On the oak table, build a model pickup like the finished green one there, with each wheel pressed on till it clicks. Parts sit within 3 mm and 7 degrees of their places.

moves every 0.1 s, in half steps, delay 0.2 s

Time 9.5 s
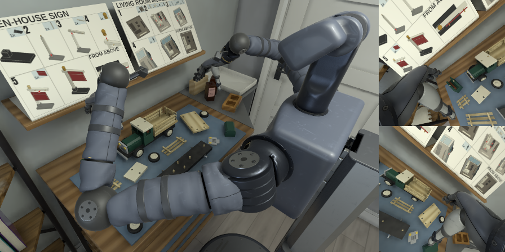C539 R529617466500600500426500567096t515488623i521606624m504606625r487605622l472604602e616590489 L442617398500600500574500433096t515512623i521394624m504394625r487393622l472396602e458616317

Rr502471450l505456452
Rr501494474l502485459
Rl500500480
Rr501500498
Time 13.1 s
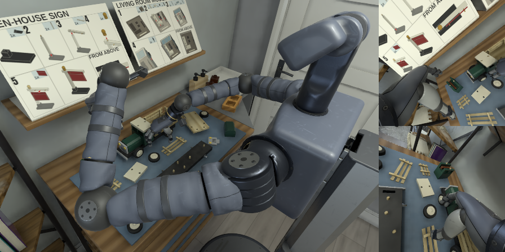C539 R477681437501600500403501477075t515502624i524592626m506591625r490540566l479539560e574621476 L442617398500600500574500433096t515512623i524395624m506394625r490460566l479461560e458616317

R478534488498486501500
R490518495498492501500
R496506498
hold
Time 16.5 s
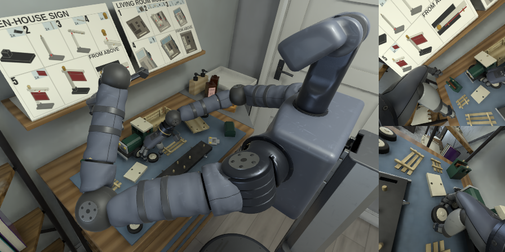C539 R470699433500600500407500464047t516519624i524581625m505581625r490541558l479541553e565630466 L444618399500600500574500433095t515508624i524400625m506397625r490460566l479461560e458617318

R528454513500504500500 L563554524t500499500i499500500m500502500r500500499l500499500
R548452523500508500500 L564558525500498500500i500499500l500500501
R568456532500512500500r500501499e566470550 L564560525r500500501l500500501
R581462541500514500500 L565560527
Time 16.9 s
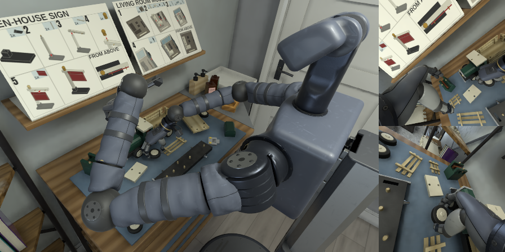C539 R473692435500600501406501466047t515518624i525580625m506581625r490542557l478542551e569627470 L454627403500600500574500433083t515501625i524404626m506401625r490460565l479461559e459623320

R585462543500516500500 L562562526
R587466542499516498500 L560564523
R587468542499514498500 L560564523
R589472542499514498500 L558564524
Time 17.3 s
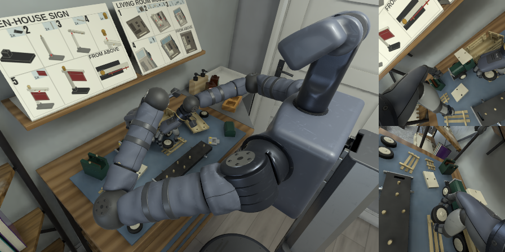C539 R490683444500600501403500476047t515518624i525580625m506581625r490543556l478542551e586622481 L468641409500600500575500434089t515506624i524401626m506401625r490460566l478461560e463631325

R589474542499514498500e597476521 L558564524
R590476544499514498500e598470515 L557566522500498500500
R590476544500514500500e600470507 L557566522
R589478542500516500500 L556568521
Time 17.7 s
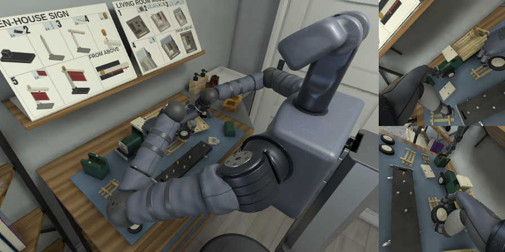C539 R509677453500600500401500486047t515518624i525580625m506581625r490543556l478542551e606617487 L481655414500600500575500434089t515506624i524401626m506401625r490460566l478461560e467639331

R588480543499516498500t506545482 L555568522
R590484544499514498500 L555568522e530532521
R590486544499514498500 L555570522e530530521
R588490543500514500500 L551568520
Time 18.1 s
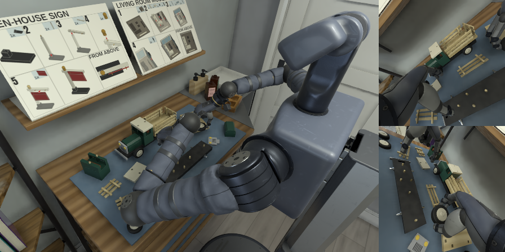C539 R528672463500600500400500498047t515518624i525580625m506581625r490543556l478542551e629611487 L493670419500600500576500435089t515506624i524401626m506401625r490460566l478461560e474648336

R581492541500514500500 L544562517500498500500
R566494531502510499500 L538548514
R545496521499506498500 L525532510
R523498514499504498500 L512518504
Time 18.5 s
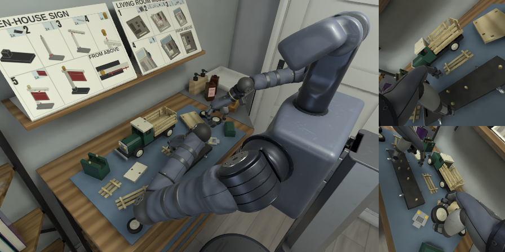C539 R547670472500600500400500509047t516518624i525580625m506581625r490543556l478542551e649605481 L504684424500600500576500435089t515506624i524401626m506401625r490460566l478461560e481655340

L503508501
R500500500
hold
L500500500
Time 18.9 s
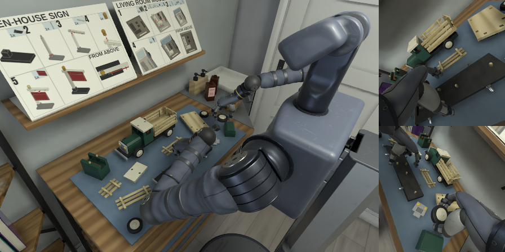C539 R554669475500600500401500512047t516518624i525580625m506581625r490543556l478542551e656603478 L508689425500600500576500435089t515506624i524401626m506401625r490460566l478461560e484657341

hold
hold
L500506500
L500512500
L499524498
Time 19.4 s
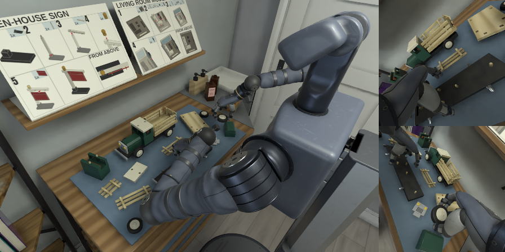C539 R554669475500600500401500512047t516518624i525580625m506581625r490543556l478542551e656603478 L508689425500600500576500435089t515506624i524401626m506401625r490460566l478461560e484657341

L499534498
L500538500
L500534500t500497500i500503500m500503500e502504492
L500522500t500491501m500504500r500500499
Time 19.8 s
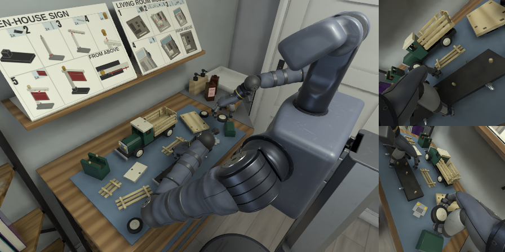C539 R554669475500600500401500512047t516518624i525580625m506581625r490543556l478542551e656603478 L508695425500600500576500435089t515506624i524401626m506401625r490460566l478461560e485658340

L500510500t500497500m500503500r500499500
L500504500t500490501i500504501m500505500r500500499l500500499
Lt500502500i500500499m501500500r500500501l501500500
Lt500498500i500503500m501504500
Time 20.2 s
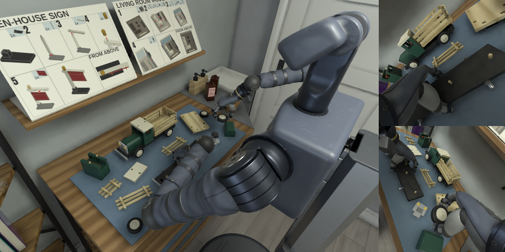C539 R554669475500600500401500512047t516518624i525580625m506581625r490543556l478542551e656603478 L508699425500600500576500435081t515500625i524404626m506404625r490460566l478461560e486659339

Lt500499499i500502499m500505500
Lt500498499i500505500m500505500
Lt500497500i500505500m500505500
Lt500495500i500506500m500505500
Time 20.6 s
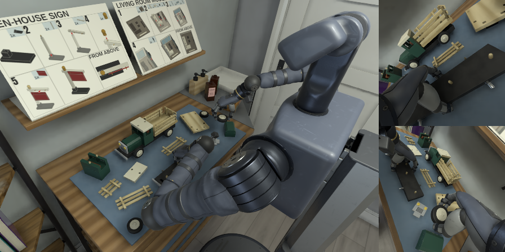C539 R554669475500600500401500512047t516518624i525580625m506581625r490543556l478542551e656603478 L507699425500600500576500435074t515497625i524408625m506408625r490460566l479461560e486659339

Li500505500m500505500
Lt500499500i500501500m500501500
Lt501481499i499509500m500509499r500500498l500500499
Rt503545481i497477495 Lt502462494i499518499m500517497r500500497l500500497
Lt504449488i498525498m499524495
Lt504451488i498525497r500500497
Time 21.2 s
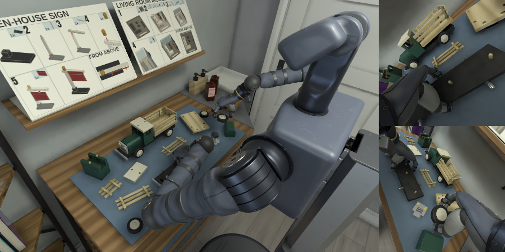C539 R554669475500600500401500512047t516518624i525580625m506581625r490543556l478542551e656603478 L507699425500600500576500435067t515495624i523412625m506412625r490460566l479461559e486659339

Lt504450486i498528496m499526494r500500497l501500497
hold
Lr500500497
Lr500500497l500500498
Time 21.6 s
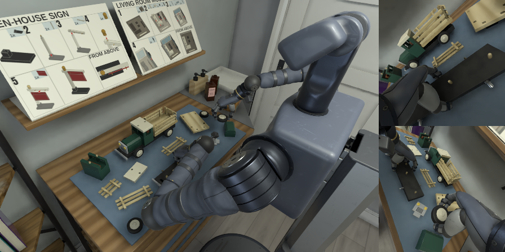C539 R554669475500600500401500512047t515518624i524580625m506581625r490543556l478542551e656603478 L508699425500600500576500435065t515493625i523413625m506412625r490460562l479461556e486659339

hold
R497498495503496501500 L500498500
R492496488504492500500 L500496500499500498500r500499498l500499498
R489492479507484500500 L498490501496500493500
R483488470510478501500 L497484502491500489500
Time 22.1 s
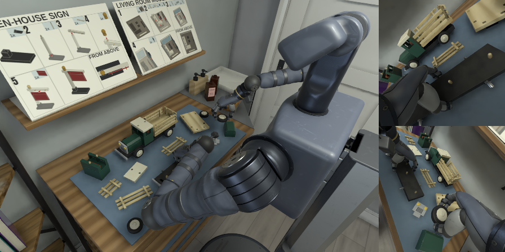C539 R554669475500600501401500511047t515518624i524580625m506581625r490543556l478542551e655603478 L507699425500600500576500435065t515493625i523413625m506412625r490460559l479461553e486659339

R481488463512474500500 L496482505485500484500r499499499l500499499
R478488459512470500500 L494482506480500477500
R477490460513470501500 L492482505479500475500
R477492460512470504500 L492484505478500474500r500498499l500499500
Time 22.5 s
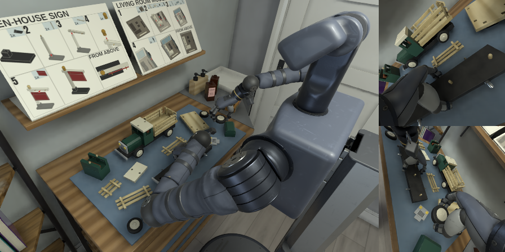C539 R550667469500600507400500496047t515518624i524580625m506581625r490543556l478542551e652604479 L507697425508599493576489436065t515493625i523413625m506412625r490459557l479459552e485658341

R477492458512470504500 L493486504478500474500
R478494459512470504500e470502512 L494486506478500474500e495482529
R478498459510470505500 L494488506478502474500e496482531
R478500459512470507500 L492488505478502474500e496484531
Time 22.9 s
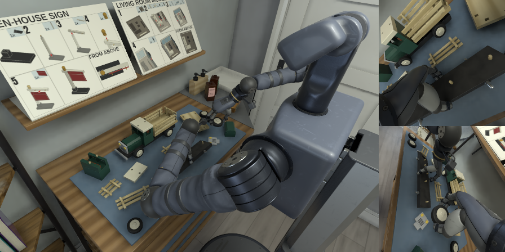C539 R545665461495599516404499473047t515518624i524580625m506581625r490543556l478542551e646606482 L506694426527593477571464440065t515493625i523413625m506412625r490458556l478458551e484655347

R478502459512470507500 L493490504478500474500e492478532
R478502459512470507500 L493490504477500475500e487468532
R478504459510470508500 L493492504478500474500e487464532
R480508458510470508500 L493494504478500474500e488464534
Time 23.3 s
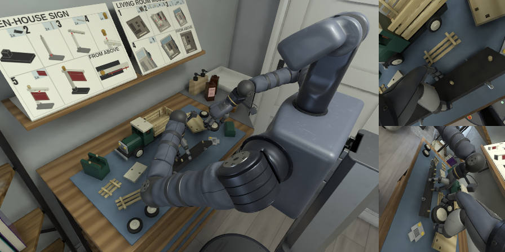C539 R540665452486596523412499452047t515518624i524580625m506581625r490543556l478542551e640607485 L506692426545581462561441447065t515493625i523412625m506412625r490457556l478458551e483651353

R481510460510470508500 L493496504477500475500e493466533
R482512464508472509500 L493496504479500475500e498468537
R481516474507478507500 L495500503480500477500e500470533
R482522483503482505500 L495504503483500480500e503474531
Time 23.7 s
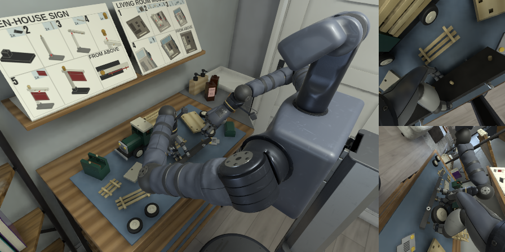C539 R535666444475593526425499433047t515518624i524580625m506581625r490543556l478542551e633610486 L505690427559562449547422459065t515493625i523412625m506412625r490457556l478458551e481644361

R486526493502488503500 L497508502489500486500
R489528502 L498508501495500492500e503488515
R493522504 L500508500497500495500e498488508
R494514506 L502508499497500499500e498492504
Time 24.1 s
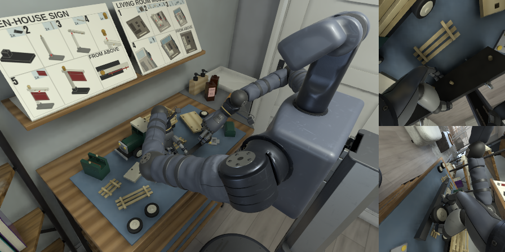C539 R531671440467591526435498424047t515518624i524580625m506581625r490543556l478542551e628612487 L504690427568546442534411470065t515493625i523413625m506413625r490457556l478458551e482639367

Le498498501
R498502501 L501506497t503449486i499525497m500523495
hold
hold
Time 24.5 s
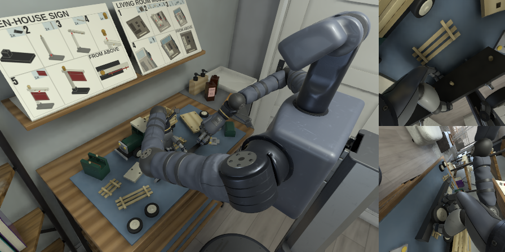C539 R529674441467591526436498424047t515518624i524580625m506581625r490543556l478542551e627614487 L504690428568544442533410471065t515495624i523414625m506414625r490457556l478458551e481636369

R500500500
R502504499503500501500
R502508499506502501500
R501508497506502501500
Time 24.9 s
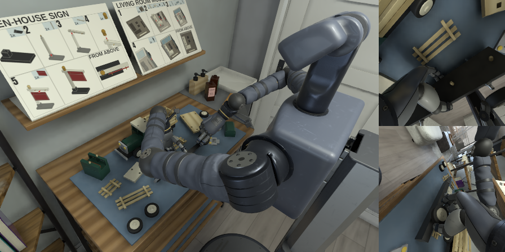C539 R529675441467591526436498424047t515518624i524580625m506581625r490543556l478542551e627614487 L504690428568544442533410471065t515495624i524414625m506414625r490457556l478458551e481636369

R499508498504500502500
R498510501
R497512502
R495512503
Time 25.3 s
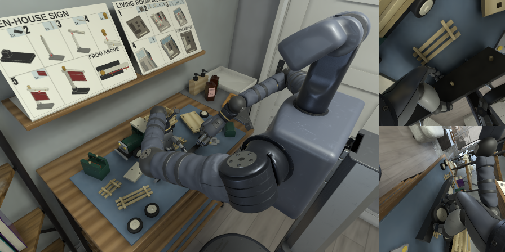C539 R529677440466589529435500424047t515518624i524580625m506581625r490543556l478542551e626616486 L504690428568544442533410471065t515495624i524414625m506414625r490457556l478458551e481636369

R496510505
R496510505
R497510502
R496512505
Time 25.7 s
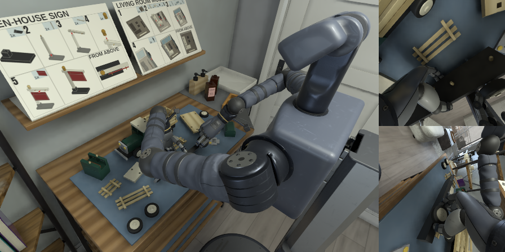C539 R529679441466589529435500424047t515518624i524580625m506581625r490543556l478542551e626617486 L504690428568544442533410471065t515495624i524414625m506414625r490457556l478458551e481636369

R494516506t506545482
R493518507
R494518509
R494518509
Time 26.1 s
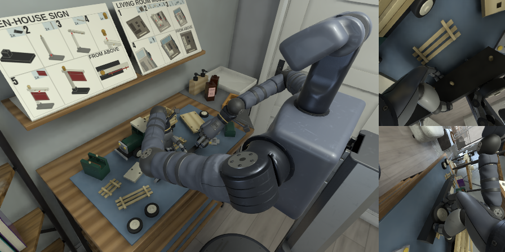C539 R528680441465589529435500424047t516518624i524580625m506580625r490543556l478542551e626618486 L504690428568544442533410471065t515494624i524414625m506414625r490457556l478458551e481636369

hold
R494516509
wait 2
R494512506
R498506504
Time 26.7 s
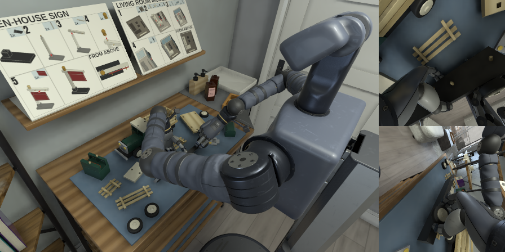C539 R528680441465589529436499424047t517517624i524579625m506580624r490543556l478542551e625618486 L504690428568544442534410471065t515494624i524414625m506414625r490457556l478458551e481636369

R498502501500500500500
R500498500
R502496499
R502494496
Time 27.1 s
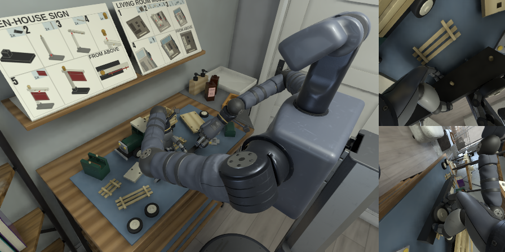C539 R528680441465589528436499423047t517517624i524579625m506580624r490543556l478542551e626618486 L504690428568544442533410471065t515495624i524414625m506414625r490457556l478458551e481636369

L502506499
R502496499
hold
Rt502545482i498477495
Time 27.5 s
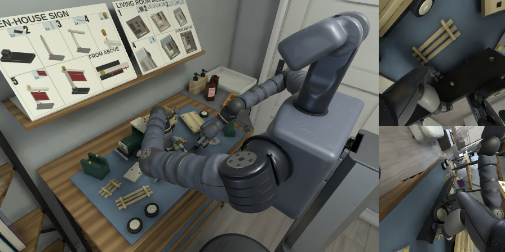C539 R529679441465589529436499424047t518518624i524579625m506580625r490543556l478542551e626618486 L504690428568543441533410472065t514495624i524415625m506415625r490457556l478458551e481636369

hold
R498500501
R499504503t501535489i498483497m500482495 Lt505448486
R498504501t500513498i499494500m500494499
Rt500499500i500501500m500501500
Rt500498500i500502500m500502500
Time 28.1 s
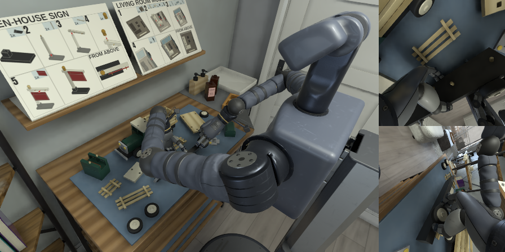C539 R529680441465589529436499423047t518517624i524579625m506580625r490543556l478542551e626618486 L504690428569543441533410472065t515495624i524415625m506414625r490457556l478458551e481636369

Rt500498500i500504500m500503500
Rt500497500i500504500m500504500
Rt499486499i500511500m500511500r500500503l501498503
Rt498486499i500507500m500509500r500499504l500499503
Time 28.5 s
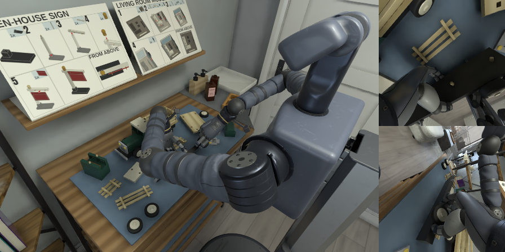C539 R528680441465589529436499424053t518514624i524582625m506582625r490543556l478542551e626618486 L504690428568543441533410471065t515495624i524415625m506414625r490457556l478458551e481636369

Rt497487499i500503500m500504500r500498507l500499504
Rt498498500i500498500m500498500r500499504l500499502
Rt499503500r500500504l501497504
Rt500505501r500500502l501498503
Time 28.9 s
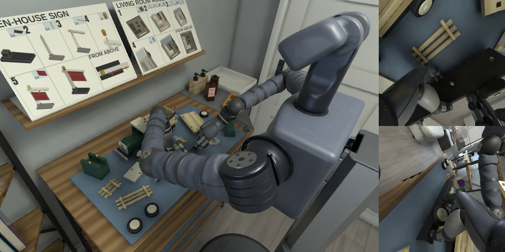C539 R528680441465589529435500424075t516500624i524590625m506591625r490541561l478541555e626618486 L504690428568543441533410471065t515495624i524415625m506414625r490457556l478458551e481636369

Rr500500502l501499503
Rr500500502
Rt500502500r500500502
Rl500501501
R500496500t500502500r500499501
R503490498
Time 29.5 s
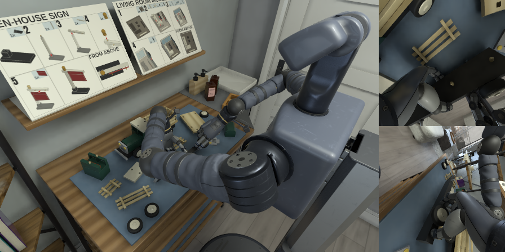C539 R528680441465589529436500424069t515504624i524588625m506589625r490541565l479539559e626618486 L504690428568543441533410471065t515495624i524415625m506414625r490457556l478458551e481636369

R508476495
R513464494500502500500t500496500i500504500m500503500
R514456507499508498500 L500504500
R512454526495514496500i500503500 L500500500
